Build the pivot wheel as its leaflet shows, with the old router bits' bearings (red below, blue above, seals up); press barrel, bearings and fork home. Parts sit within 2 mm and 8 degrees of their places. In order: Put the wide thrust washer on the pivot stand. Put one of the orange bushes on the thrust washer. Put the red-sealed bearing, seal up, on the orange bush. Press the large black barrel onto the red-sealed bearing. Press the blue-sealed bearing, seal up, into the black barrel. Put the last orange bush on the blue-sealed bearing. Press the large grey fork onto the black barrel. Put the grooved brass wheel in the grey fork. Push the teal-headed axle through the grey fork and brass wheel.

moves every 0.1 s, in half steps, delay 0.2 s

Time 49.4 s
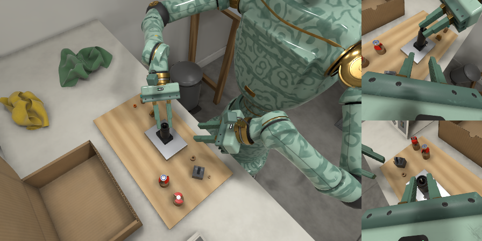C559 R489649331513562423401500484038e479628444 L513643323423558526532500595034e615643283

R500500500
R500498503 L497502497
R498488520 L484506477
R495478538 L467512452499502498500
R492476550498502501500 L453516432499502496500
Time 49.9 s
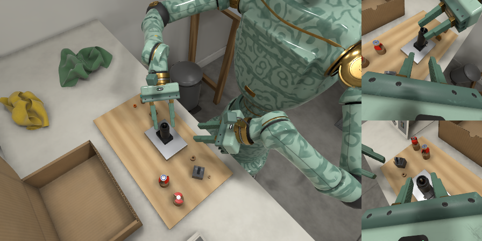C559 R489648332513562423401501484041e479627446 L512644322423558526532500595034e614643283

R494482559 L447518422498502494500
R495490571496502498500 L445520419498502494500
R494496579493502498500 L445520419496502495500
R493502575494502499500 L449518428497502497500
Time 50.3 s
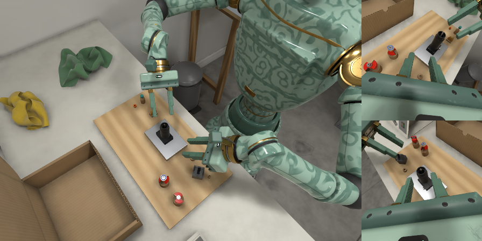C559 R487644343511561422401500485041e478626459 L502647307425561527534500594034e608641283

R496502562494502499500 L459512440497502497500
R499500534 L478508464
R500500513
R501500502
